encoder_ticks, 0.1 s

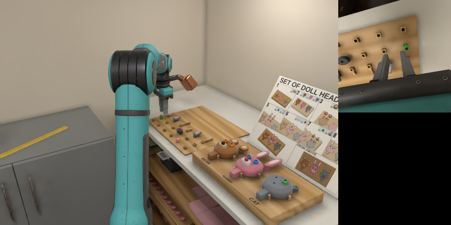R joints -65 16 92 0 72 55, 378 676 66, 0 -1 -100, -17 98 -1, 26. Base. Camera -10 -617 666, 28 87 -41, 95 -32 -3
1309,2231,3093,2043,2869,2674,26,0,0,2048

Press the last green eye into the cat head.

1294,2258,3068,2047,2863,2688,26,0,0,2048
